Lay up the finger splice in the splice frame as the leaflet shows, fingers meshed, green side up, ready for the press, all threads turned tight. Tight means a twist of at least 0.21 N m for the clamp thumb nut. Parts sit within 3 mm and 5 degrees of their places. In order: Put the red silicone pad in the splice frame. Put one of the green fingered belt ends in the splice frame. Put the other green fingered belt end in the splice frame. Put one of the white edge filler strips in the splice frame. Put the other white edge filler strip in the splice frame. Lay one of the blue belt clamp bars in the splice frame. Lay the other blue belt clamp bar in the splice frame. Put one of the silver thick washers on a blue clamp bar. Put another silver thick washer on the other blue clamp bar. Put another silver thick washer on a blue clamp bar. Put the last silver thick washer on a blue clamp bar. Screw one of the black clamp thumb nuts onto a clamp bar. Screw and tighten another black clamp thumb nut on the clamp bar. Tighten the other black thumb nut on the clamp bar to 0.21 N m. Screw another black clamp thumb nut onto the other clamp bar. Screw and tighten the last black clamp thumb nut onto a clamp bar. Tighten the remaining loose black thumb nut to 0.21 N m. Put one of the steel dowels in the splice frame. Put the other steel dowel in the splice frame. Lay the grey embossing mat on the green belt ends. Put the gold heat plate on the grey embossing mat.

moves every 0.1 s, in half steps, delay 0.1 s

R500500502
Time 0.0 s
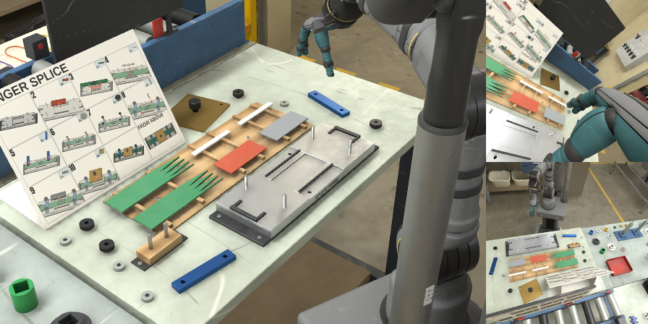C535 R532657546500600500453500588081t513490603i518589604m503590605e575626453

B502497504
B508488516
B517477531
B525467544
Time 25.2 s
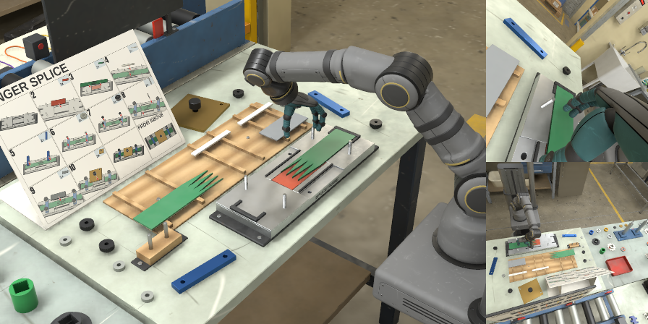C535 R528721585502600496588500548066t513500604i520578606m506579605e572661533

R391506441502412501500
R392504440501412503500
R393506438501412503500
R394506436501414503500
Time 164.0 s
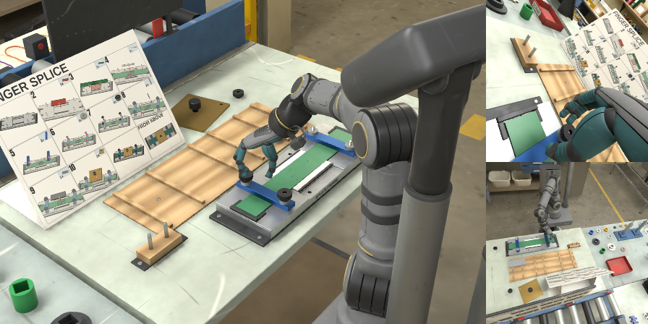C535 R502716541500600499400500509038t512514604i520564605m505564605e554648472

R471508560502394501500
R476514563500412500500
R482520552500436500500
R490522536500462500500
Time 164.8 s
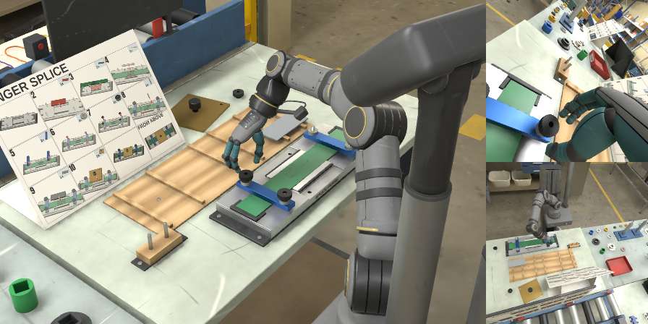C535 R498720553501600499414500449038t512514604i520564605m505565605e554664500

hold
R499500495
R499502490502502501500
R499506483
R500510481
R499518483
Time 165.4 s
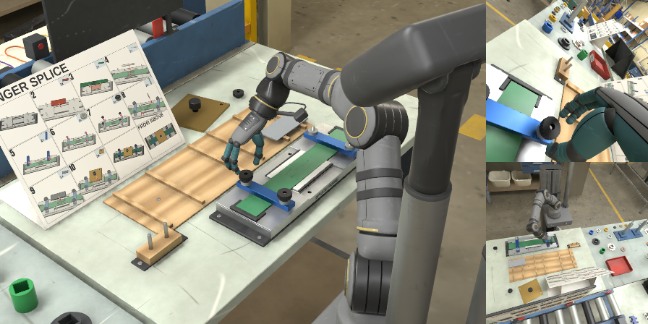C535 R498721552500600499413500450038t512514604i520564605m505565605e554663499

R499522490502500501500t500503500i500497500m500498500
R499524495t500506500i500495500m500496500
R500520500i500495500
R500514500t500504500i500495500m500496500
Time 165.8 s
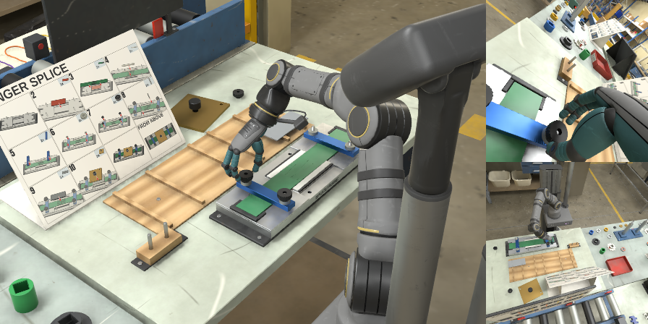C535 R498724549500600500413500450033t512517604i520562605m505563605e555661498

Rt500499500i500495500m500496500
Ri500495500m500496501
Ri500495500m500496501
Ri499500500m500495500
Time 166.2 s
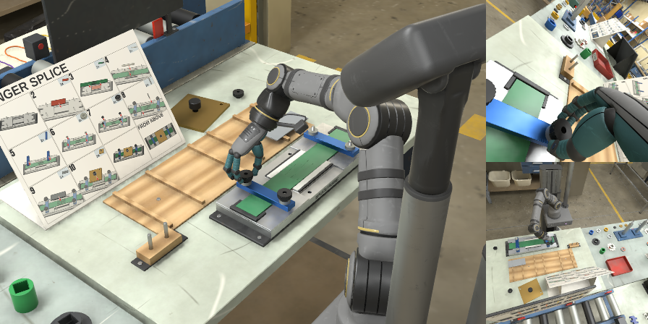C535 R498726549500600500413500450027t512518604i520556606m505557605e555662498

Rm500494500
Rt501505499i499496499m500497499
Rt501512498i499492498m500495497
R502500501500504500500t501517496i499490497m500492496
R502500501500526500500t501518495i499490497m499491496
R500500500500550500500
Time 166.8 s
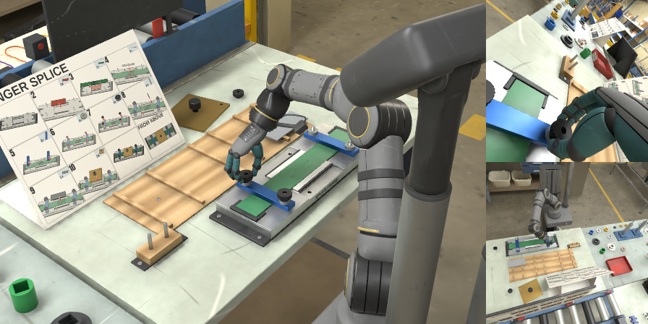C535 R498726549500600500413500451023t513520604i520554605m506555605e555662498

R500500500500568500500t501519495i499489497m499490496
R499500502500578500500
R501498503500582500500t504518495i498491497
R501500503500584500500t506519495
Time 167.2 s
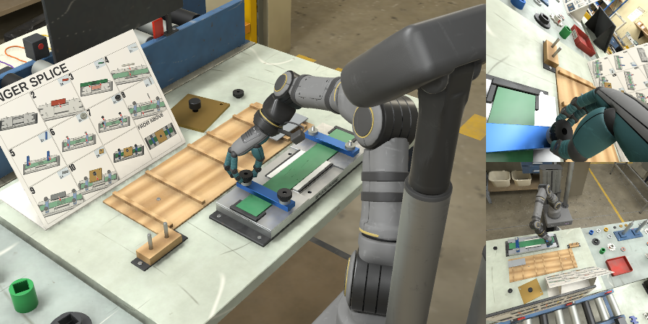C535 R497726549500600500401500484021t509520604i521552605m505555605e556656491

R502500504500584500500
R502500504500582500500
R502498504500582500500t507518495i498491497
R502498504500582500500
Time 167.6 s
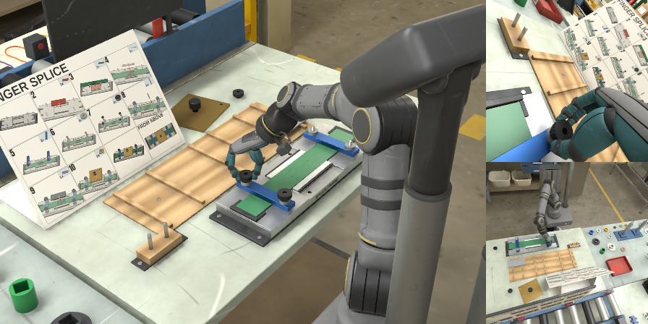C535 R497726549500600500404500529021t509521604i520553605m505555605e554650480

R503498502502584501500
R503500502502584501500
R504500500500584500500t507518495i498490497
R504500500500582500500
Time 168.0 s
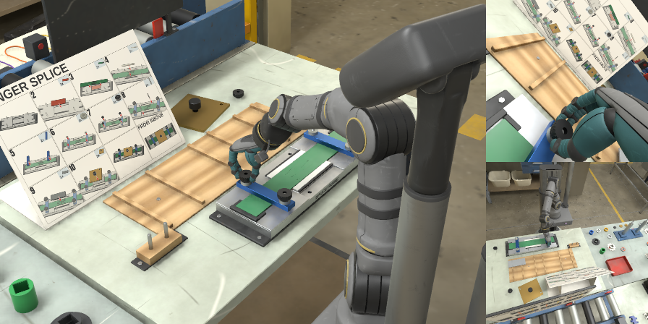C535 R497726549500600500430500572021t511521604i520553605m505556605e550647469

R503500499500582500500
R502498501502580501500
R502498501502568501500
R503498502503552499500
